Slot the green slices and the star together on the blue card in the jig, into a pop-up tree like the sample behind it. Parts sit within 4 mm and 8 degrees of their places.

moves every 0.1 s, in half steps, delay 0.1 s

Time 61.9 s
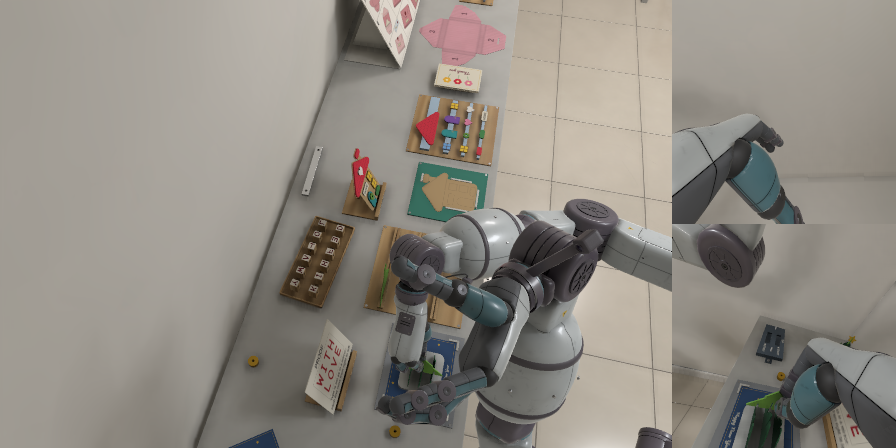C557 R542802358520598491454501411000t522546653i525562654m509556578e640780428 L518647311408461495508470595119t521514652i530370654m506370654e570763293

R501512502
R500512500
R499512498
R500512500
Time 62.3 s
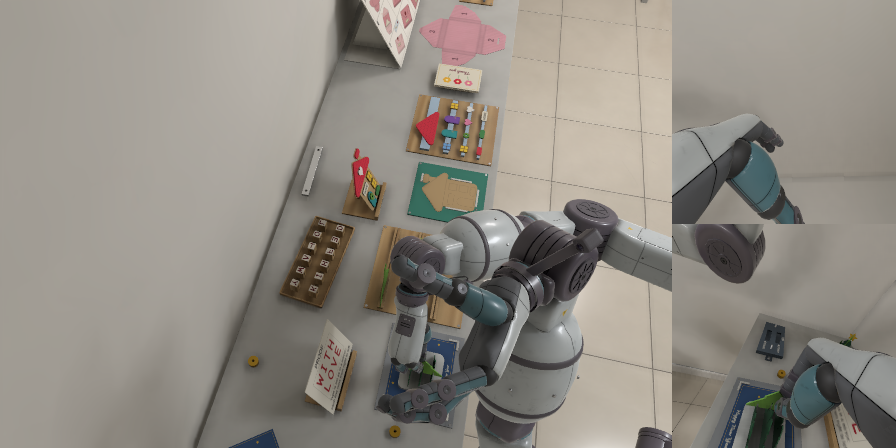C557 R542804358520598491454501411000t522546653i525562654m509556578e640782428 L519647312408461495508471595119t521514652i530370654m506370654e570763293

R500512500
R500512500
R500512500
R500512500
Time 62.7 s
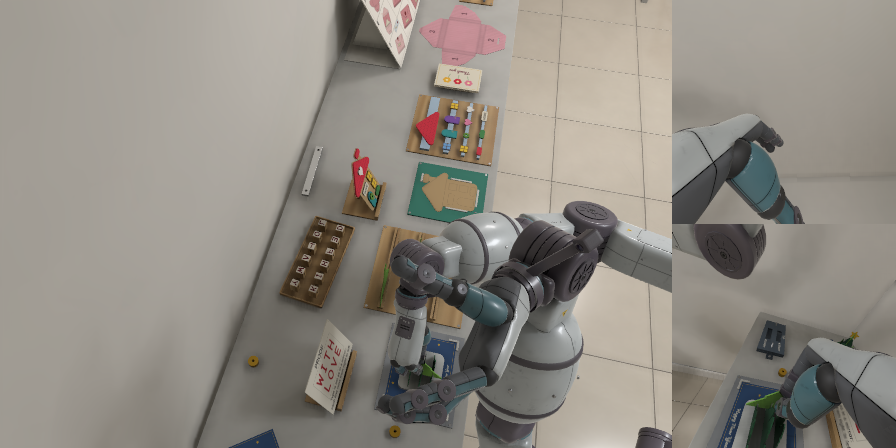C557 R542806358520598491454501411000t522546653i525562654m509556578e640783427 L519647312408461495508471595119t521514652i530370654m506370654e570763293

R500512500
R500512500
R500512500
R500512500
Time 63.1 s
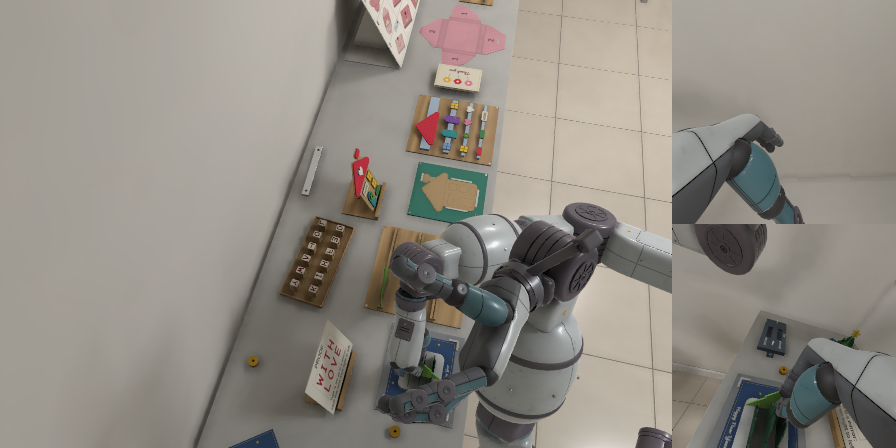C557 R542809358520598491454501411000t522546653i525562654m509556578e641785427 L519647312408461495508471595119t521514652i530370654m506370654e570763293

R500512500
R500512500
R500512500e502500503
R500512500
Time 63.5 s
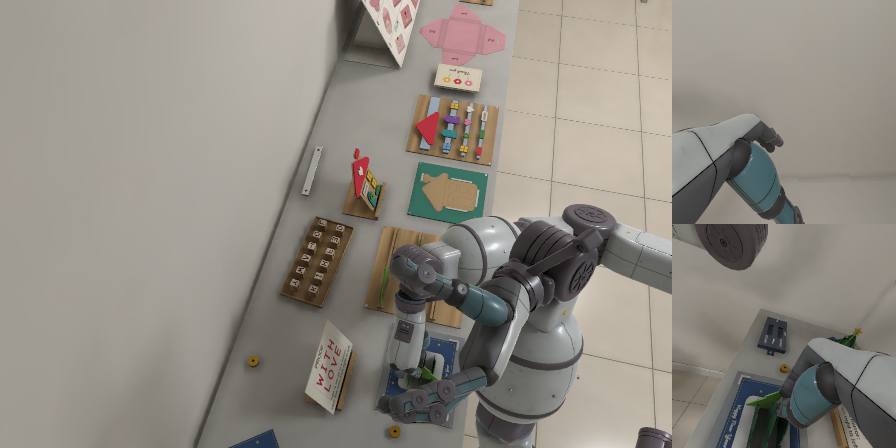C557 R542811358520598491454501411000t522546653i525562654m509556578e641786428 L519647312408461495508471595119t521514652i530370654m506370654e570763293

R500510500
R500512500
R500512500
R500512500
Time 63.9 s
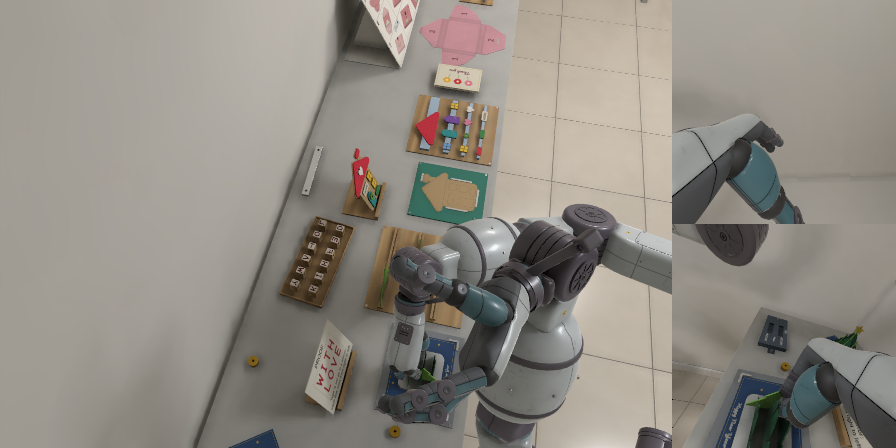C557 R542814358520598491454501411000t522546653i525562654m509556578e641786428 L519647312408461495508471595119t521514652i530370654m506370654e570763293

R500510500
hold
hold
hold
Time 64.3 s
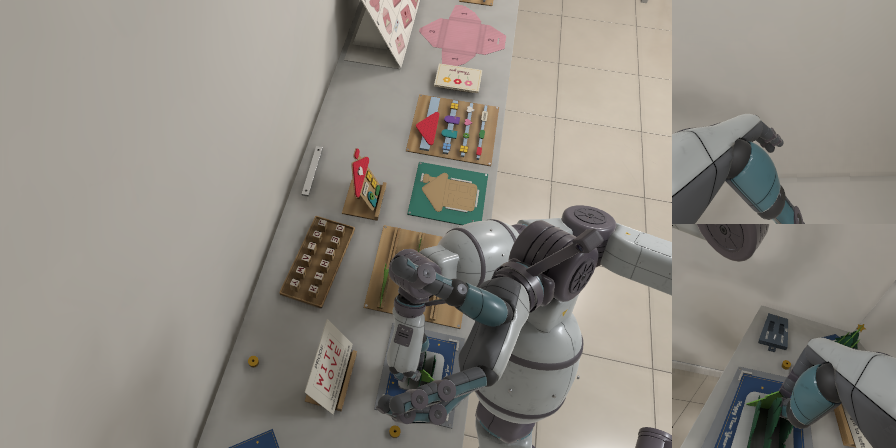C557 R542815358520598491454501411000t522546653i525562654m509556578e641787428 L519647312408461495508471595119t521514652i530370654m506370654e570763293

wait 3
Rt502509498i500497499
Rt500501500i500501500
Rt500499500
hold
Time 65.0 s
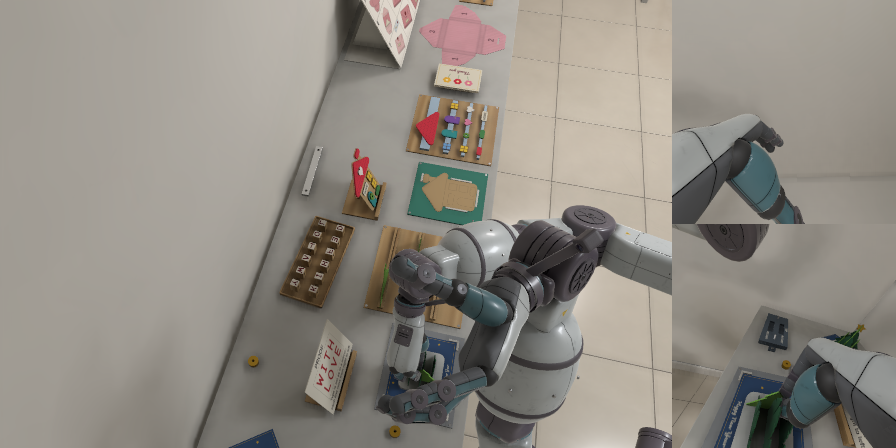C557 R542815358520598491454501411000t521544653i525562654m509556578e641787428 L519647312408461495508471595119t521514652i530370654m506370654e570763293

Rt501500500i500502501
R501500502t500500499i499503501
Rt501496499i499508501m500500501
Rt500494500i498512501m500499506
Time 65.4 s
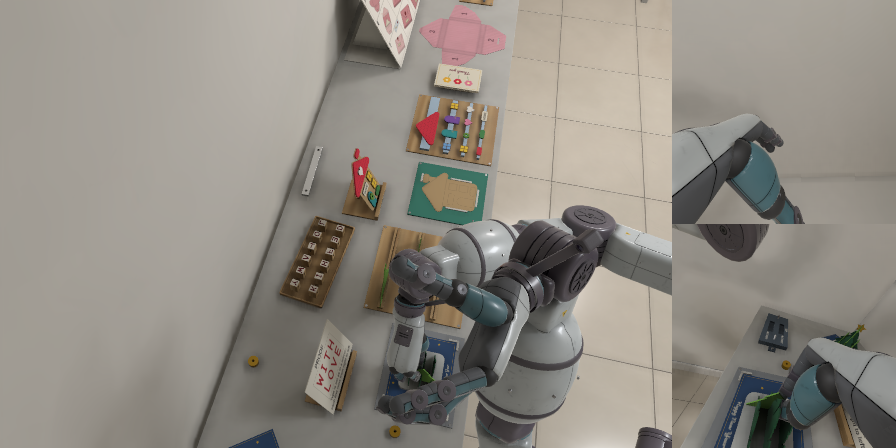C557 R542815358520598491454501411000t521543653i525564655m509556578e642787428 L519647312408461495508471595119t521514652i530370654m506370654e570763293

Rt500495500i498514501m500498509
Ri499507499m500498509
Rt500499500i500501499m500498505
Rm500499504
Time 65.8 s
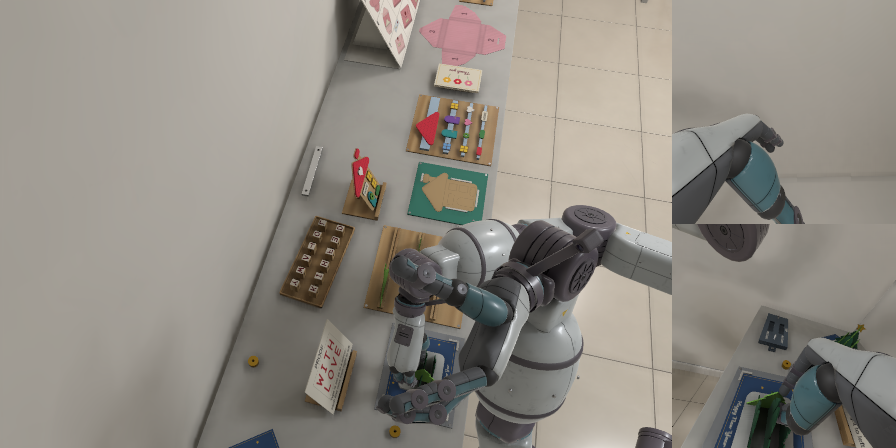C557 R542815358520598491454501411007t521538653i524575656m509554587e642787428 L519647312408461495508471595119t521514652i530370654m506370654e570763293

Rm500500503
Rt500500501i500499500
Rm500501502
Rm500501502
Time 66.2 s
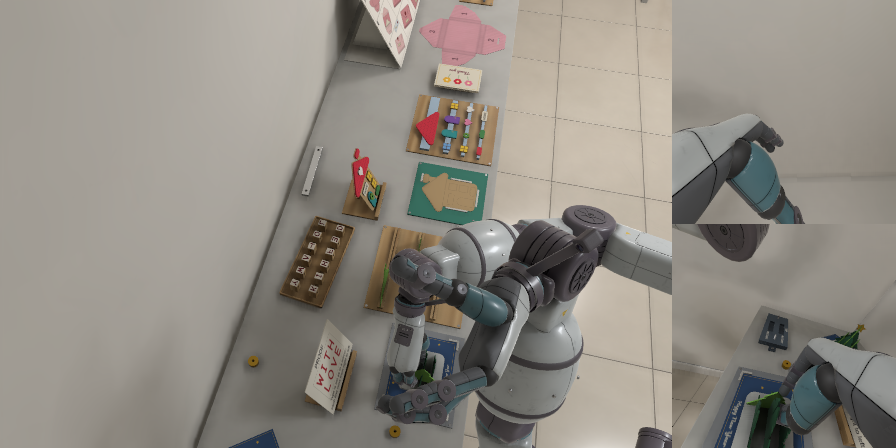C557 R542815358520598491454501411006t521538653i524573655m509554592e642787428 L519647312408461495508471595119t521514652i530370654m506370654e570763293

hold
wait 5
R500484500t500500499
R500464500
R499438498
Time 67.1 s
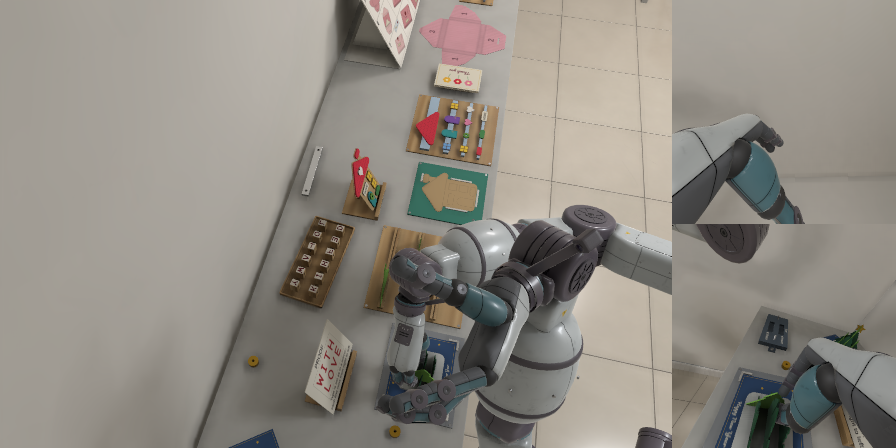C557 R542812358520598491454501411006t521538653i524573655m509554593e641786428 L518647312408461495508471595119t521514652i530370654m506370654e570763293

R501426502t500501500e492458503
R502422515501510502500t500502500
R505430535501522502500t500503500
R509452558502532503500t500503500
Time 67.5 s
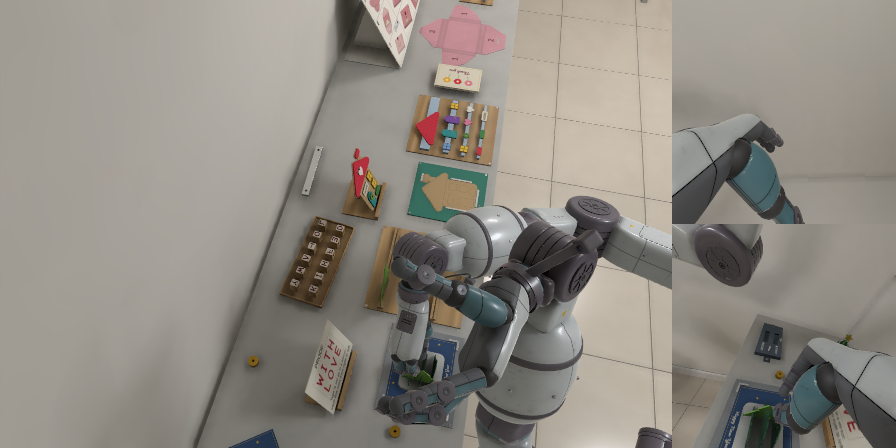C557 R542797361518598490448501415004t521540653i524573655m509554593e642778431 L518647311408461495508470595119t521514652i530370654m506370654e570763293

R511472573502536503500t500503500
R512490582502538503500t500503500e560494564
R512496582502540503500
R512500582503540505500
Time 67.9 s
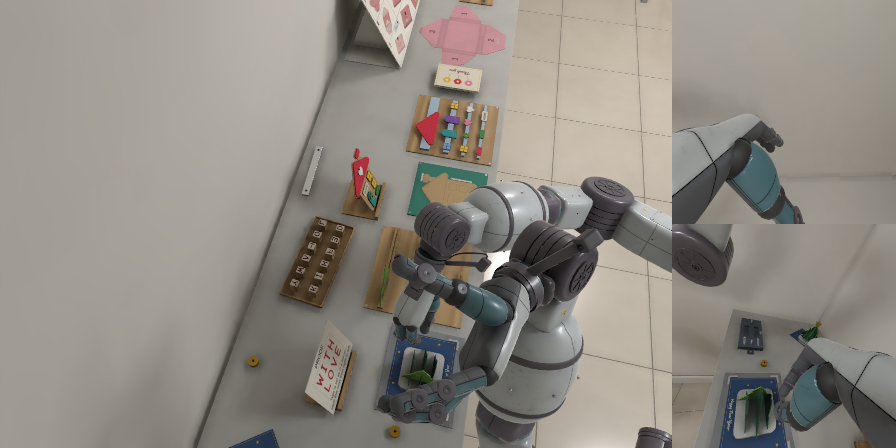C557 R544794375514598488430501429000t522543653i524573655m509554593e650777440 L519647312408460495508471595119t521514652i530370654m506370654e570764293

R514500581503538505500
R514504581503538505500
R512506582502538503500e558494543
R512508582502540503500
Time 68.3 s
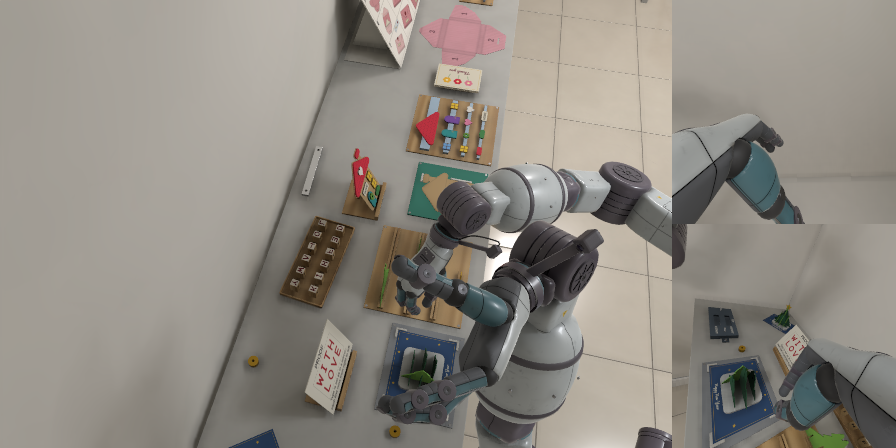C557 R547794391507599487413500451000t522544653i524573655m509554593e662777451 L519647312408460495508471595119t521514652i530370654m506370654e570763293

R512506582505540504500
R513510580505538504500
R513510580505538504500
R513512580503538505500
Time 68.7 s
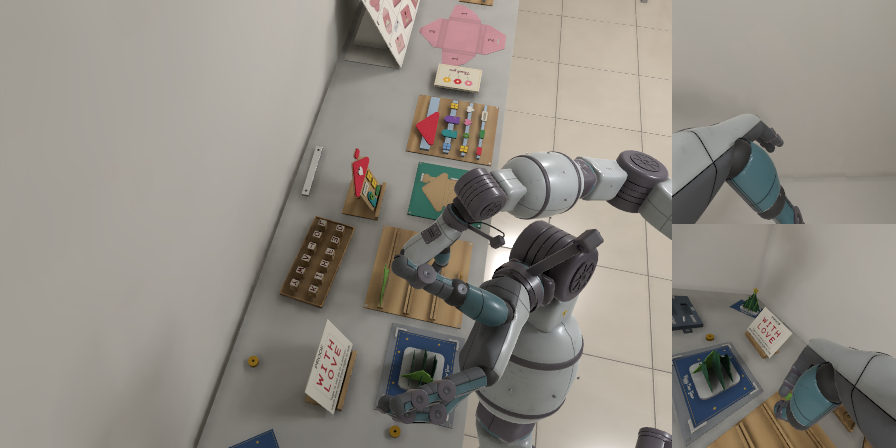C557 R549796408502599488403499476000t522544653i524573655m509554593e674776458 L519647312408460495508471595119t521514652i530370654m506370654e570764293

R513512580503538505500e549496525
R513514580503540505500e546494523
R513514580505540504500
R512518578505538504500
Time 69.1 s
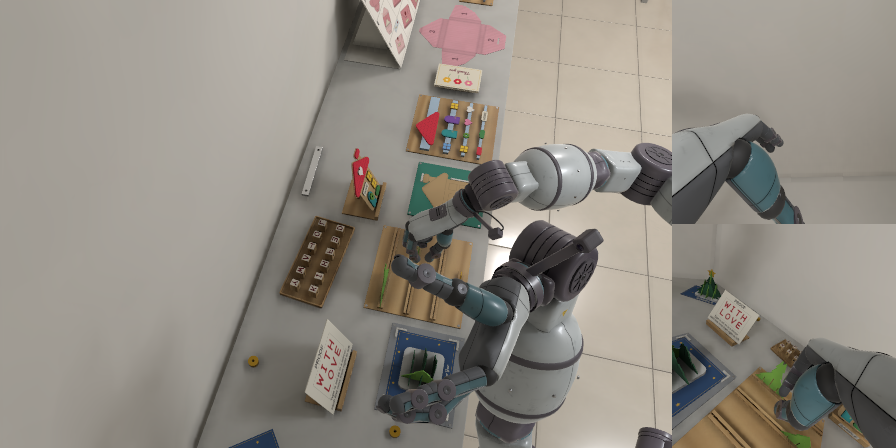C557 R551799426495599491400495508000t522544653i524573655m509554593e686776464 L519647312408460495508471595119t521514652i530370654m506370654e570764293

R512518578505538504500
R511520576505538504500
R510520572504536502500e524504508
R510520560504530502500e519500507
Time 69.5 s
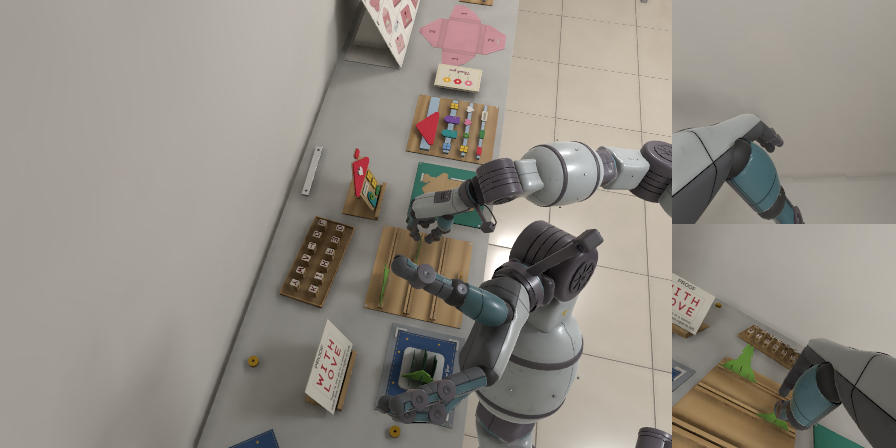C557 R553802440491599495405493530000t522544653i524573655m509554593e690777466 L519647312408460495508471595119t521514652i530370654m506370654e570763293

R507518545502524503500e516498506
R503512524501514502500e507500503
Re500502500
hold
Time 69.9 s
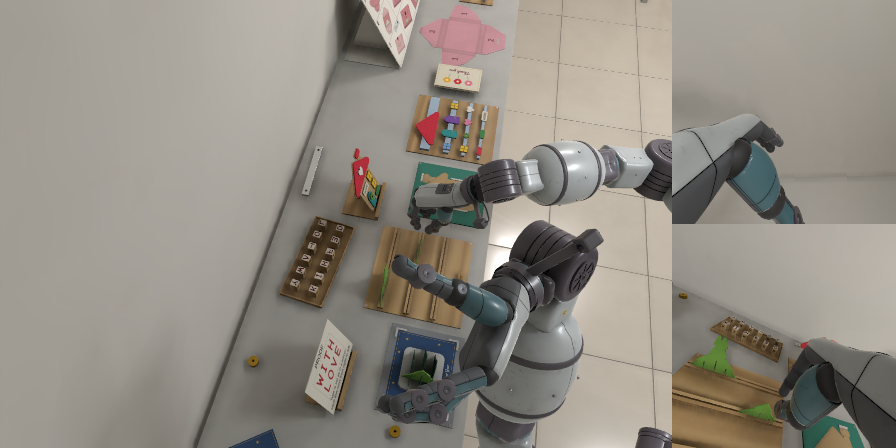C557 R554805448489599497410491544000t522544653i524573655m509554593e694777467 L519647312408460495508471595119t521514652i530370654m506370654e570764293

hold
R500500500
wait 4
R499520498t500497500i500502500
R499542498502500499500
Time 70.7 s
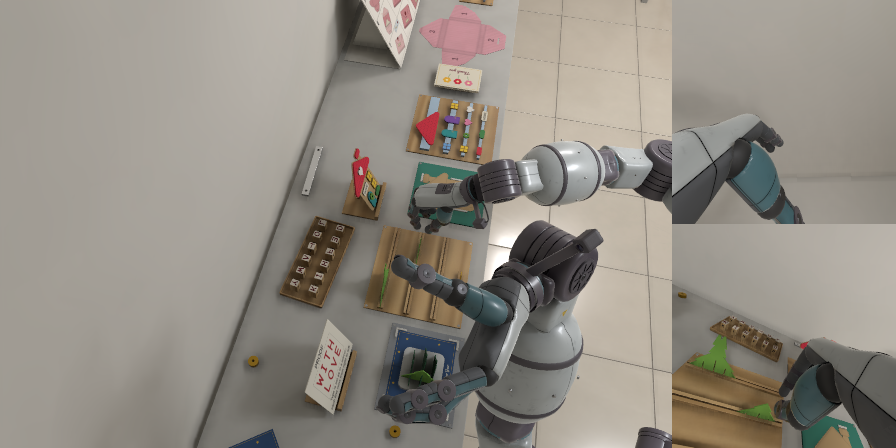C557 R554805448489599497410491543000t522544653i524573655m509554593e693778467 L519647312408461495508471595119t521514652i530370654m506370654e570763293

R498558497
R498556497
R499544498
R501532497
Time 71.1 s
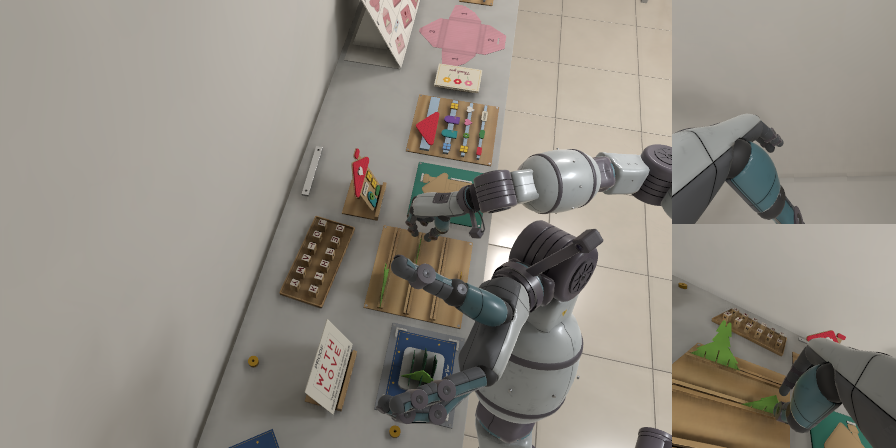C557 R554815447490599498410492543004t522541653i524575655m509554593e694782466 L518647312408461495508471595119t521514652i530370654m506370654e570763293

R502516499
hold
hold
hold
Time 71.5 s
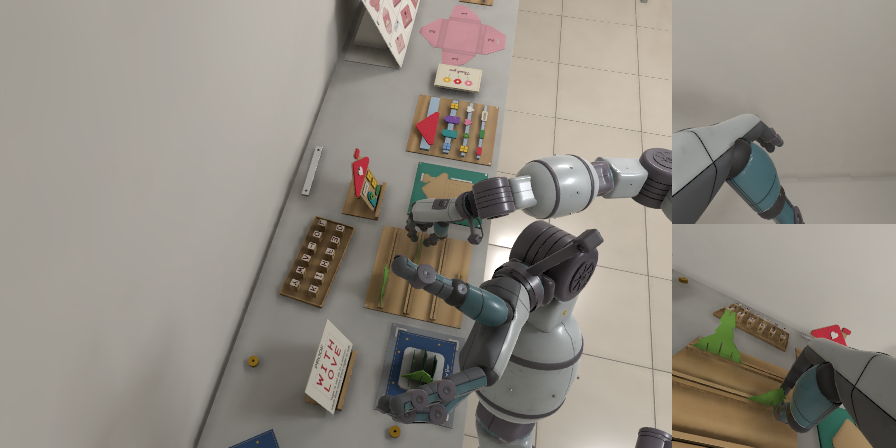C557 R554819447489599498410491543004t521541653i524575655m509554593e694784466 L519647312408461495508471595119t521514652i530370654m506370654e570763293

Rt500503500i500497500
Rt500504500i500495500
hold
Rt500503500i501495500
Rt500503500i501495500
Rt500503500i501495500
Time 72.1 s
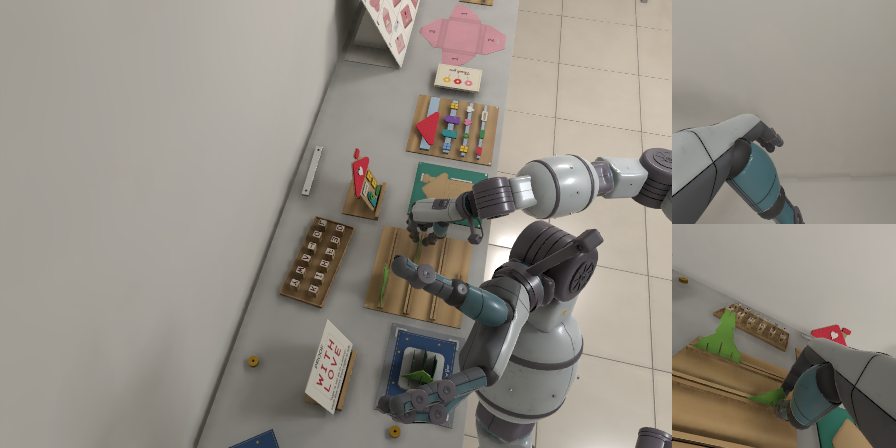C557 R554819447489599498410491543000t522545653i525569655m509554593e694784466 L519647312408461495508471595119t521514652i530370654m506370654e570763293

Rt499503501
Rt500499500i500499499
Rt501504498i501494498m500500499
Rt501510496i501489496m500499496
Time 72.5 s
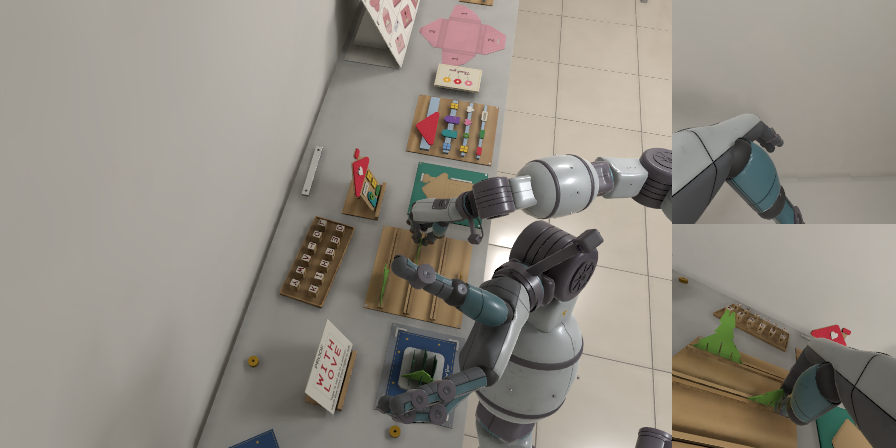C557 R554819447489599498410491543000t521546654i525566655m509554593e694784466 L519647312408460495508471595119t521514652i530370654m506370654e570763293

Rt501514495i502486495
Rm500500496
Rm500500496
Rt502512496m500500496
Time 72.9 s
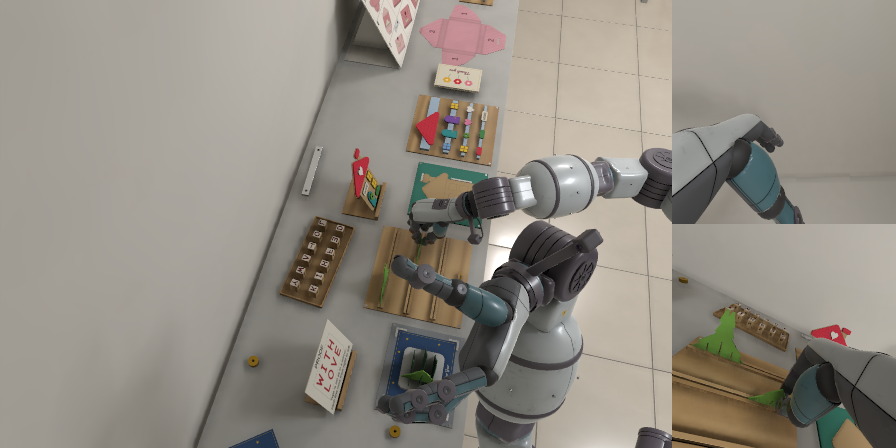C557 R554819447489599498410491543000t521548652i525564655m509554589e694784466 L519647312408461495508471595119t521514652i530370654m506370654e570763293

Rm500500496
hold
Rm500500496
hold
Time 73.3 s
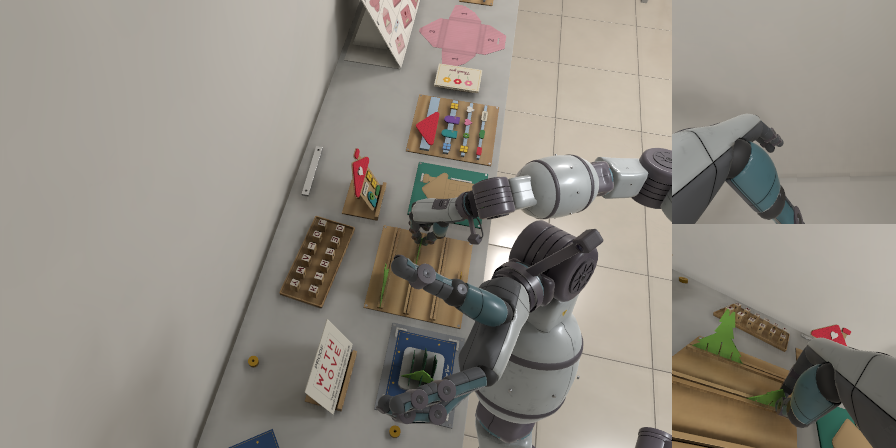C557 R554819447489599498410491543000t521548652i525564655m509554584e694784466 L519647312408461495508471595119t521514652i530370654m506370654e570763293

R500492500m500500497e498490501
R499480498m500501498e497484502
R498464497500496500500
R498456489500490500500m500502498
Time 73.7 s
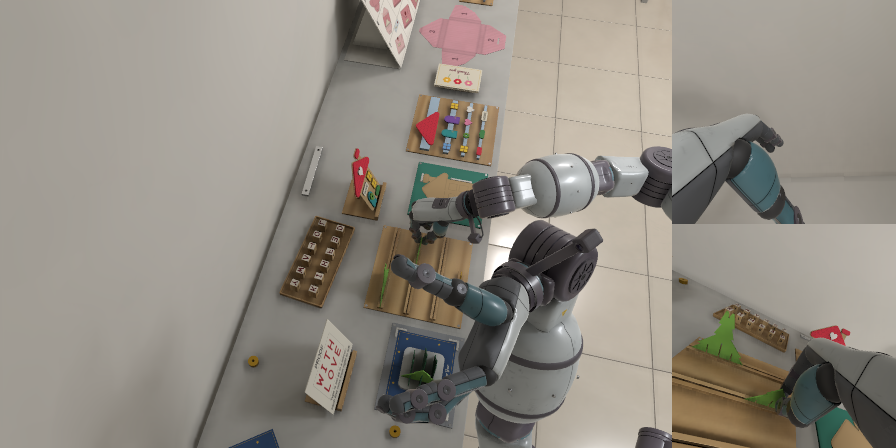C557 R554817447489599498410491543000t521547652i525564655m509555580e694782467 L519647312408460495508471595119t521514652i530370654m506370654e570764293

R496456472500478500500
R495460451500468500500
R493466440500462500500
R492470436500460500500
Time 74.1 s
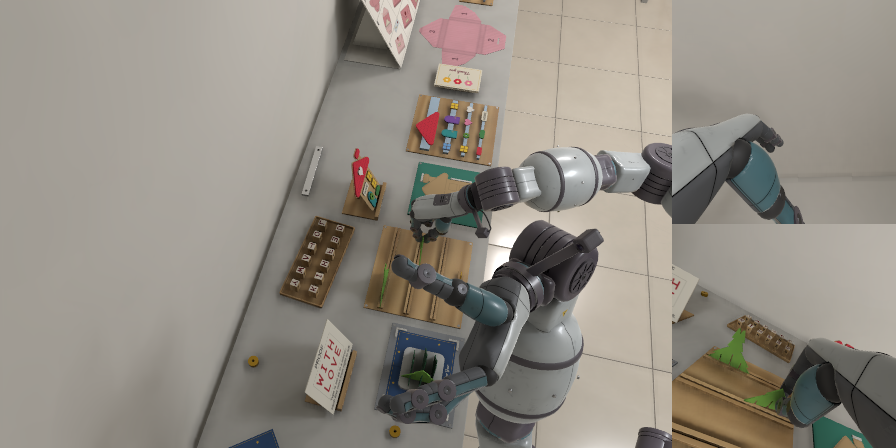C557 R553808440490599497404491528000t521547652i525564655m509556578e692779466 L519647312408460495508471595119t521514652i530370654m506370654e570763293

R491478434500460500500e482490495
R493480433498460501500e480488494
R491480434497460499500e475496490
R493482433499462498500e471500488
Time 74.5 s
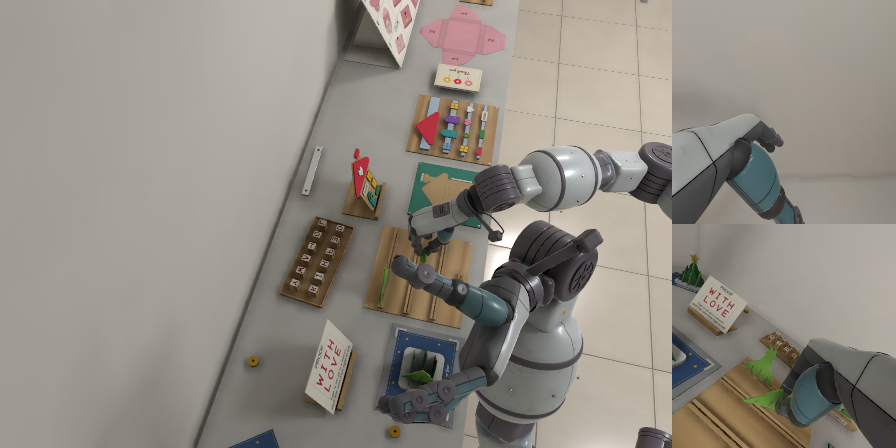C557 R552803427491599494400491500000t521547652i525564655m509556578e688778465 L519647312408461495508471595119t521514652i530370654m506370654e570763293

R492484432499462498500e467500485
R492484432500460500500e467500485
R490486433498460501500e462502481
R492488432497462499500e461502480
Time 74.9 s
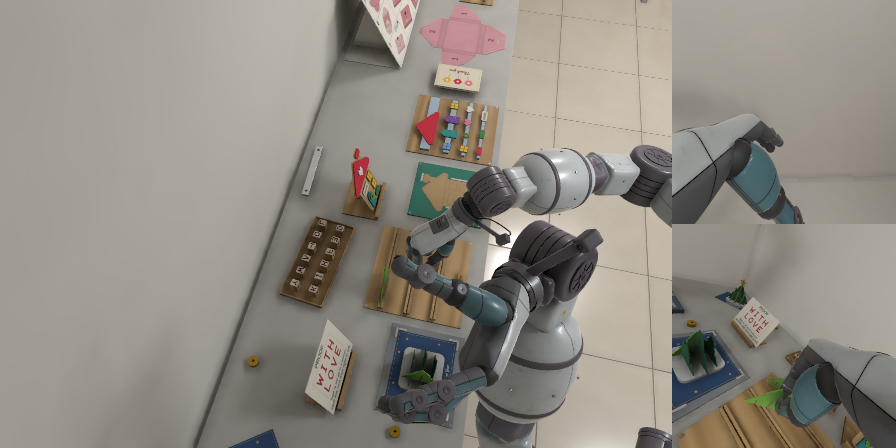C557 R550800413493599492404491472000t521547652i525564655m509556578e681778462 L519647312408461495508471595119t521514652i530370654m506370654e570764293

R492490432499462498500
R491490430499460498500
R491490430499460498500
R491492430499462498500
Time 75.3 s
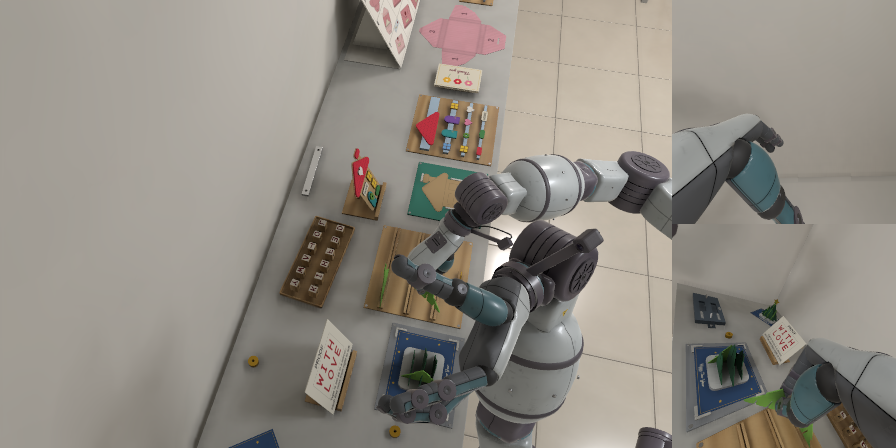C557 R549797399496599490415491447000t521547652i525564655m509556578e672778456 L519647312408461495508471595119t521514652i530370654m506370654e570763293

R492494432500462500500
R491496430500460500500e450500466
R491498430500460500500e448498462
R491500430499462498500
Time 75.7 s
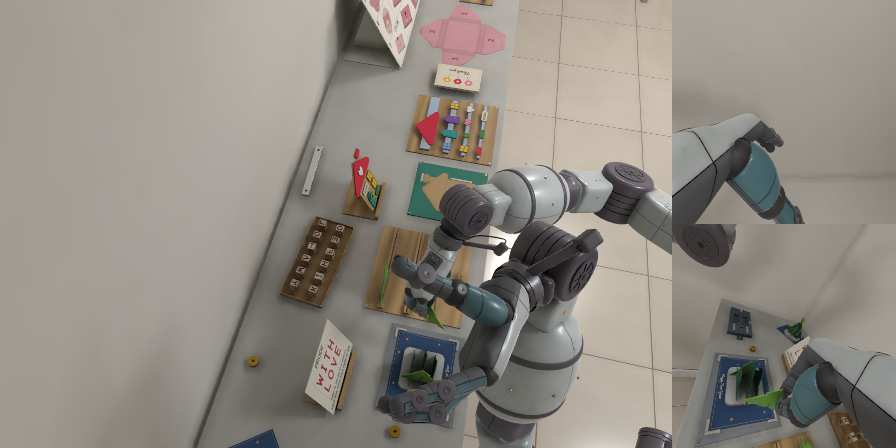C557 R547796385499599490433491426000t521547652i525564655m509556578e661779449 L519647312408461495508471595119t521514652i530370654m506370654e570764293

R492504432499464498500
R494510438500466500500
R496520460500476500500
R497526481500488500500
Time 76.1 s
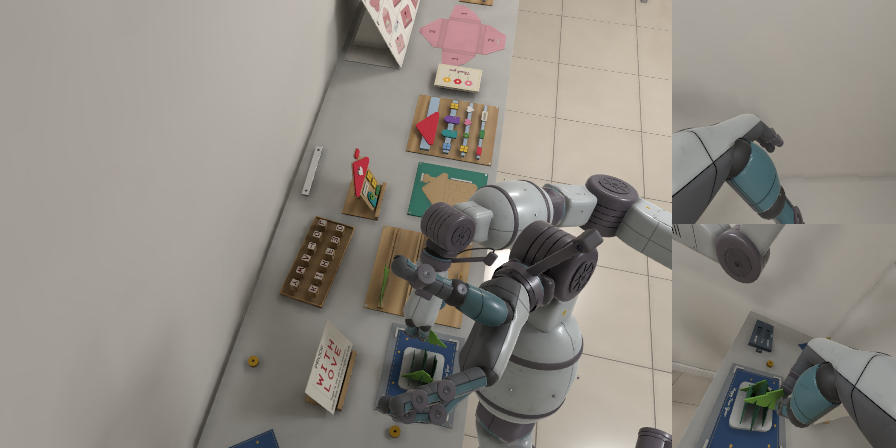C557 R546797371501599489453491412000t521547652i525564655m509556578e652780441 L518647312408461495508470595119t521514652i530370654m506370654e570763293

R499522498
hold
hold
hold
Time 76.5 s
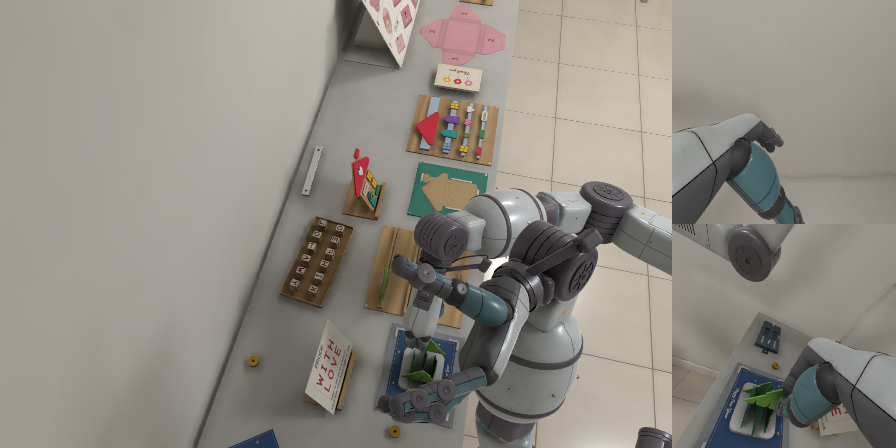C557 R546801371502599489456491411000t521547652i525564655m509556578e652782441 L519647312408461495508471595119t521514652i530370654m506370654e570763293

hold
hold
R500500500
Rt503513496i502489496
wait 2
